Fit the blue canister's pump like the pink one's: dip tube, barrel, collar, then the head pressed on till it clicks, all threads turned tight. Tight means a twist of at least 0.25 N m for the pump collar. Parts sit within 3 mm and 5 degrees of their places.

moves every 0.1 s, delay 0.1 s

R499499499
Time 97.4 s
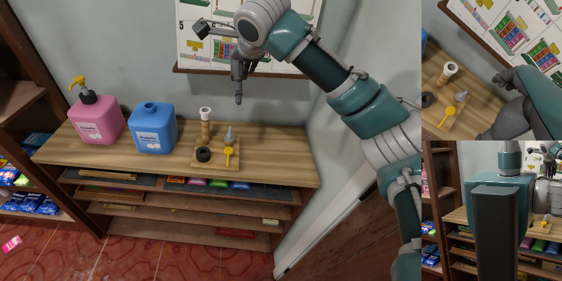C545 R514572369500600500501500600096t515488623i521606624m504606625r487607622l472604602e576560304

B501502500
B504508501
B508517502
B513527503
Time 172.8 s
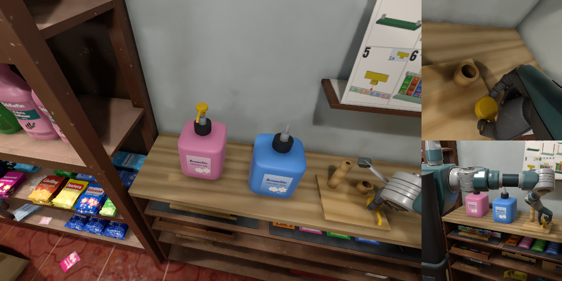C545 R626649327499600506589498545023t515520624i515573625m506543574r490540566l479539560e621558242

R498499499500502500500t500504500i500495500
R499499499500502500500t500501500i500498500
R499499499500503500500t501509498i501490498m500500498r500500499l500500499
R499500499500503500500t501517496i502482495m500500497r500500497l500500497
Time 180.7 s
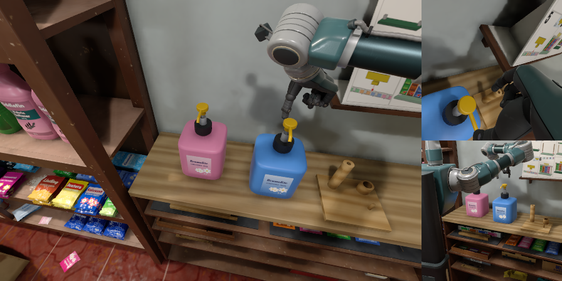C545 R552574350501600503589498546047t515504624i515589626m507543574r490541563l478540557e594525284

R497492492r500500502l500500502e499489494
Re500496497
hold
Rr500499501l501499501
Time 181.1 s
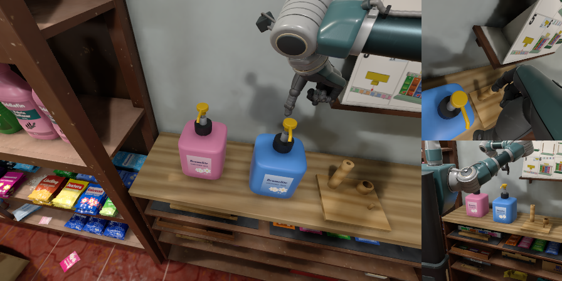C545 R551571348501600503589498546047t515504624i515589626m507543574r490541565l478540559e594521283

hold
hold
hold
hold
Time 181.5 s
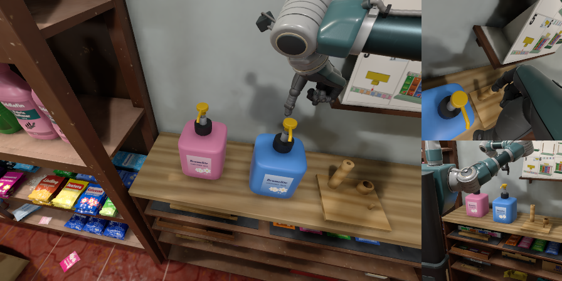C545 R551571348501600503589498546047t515504624i515589626m507543574r490540566l479539560e594521283

hold
hold
hold
hold
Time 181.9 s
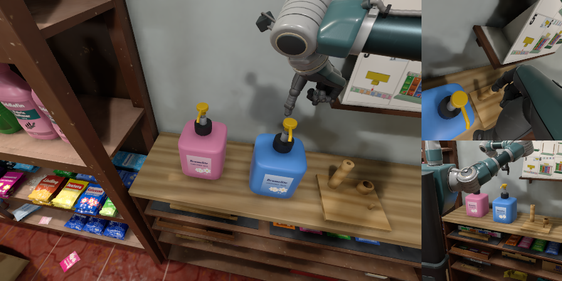C545 R551571348501600503589498546047t515504624i515589626m507543574r490540566l479539560e594521283

done
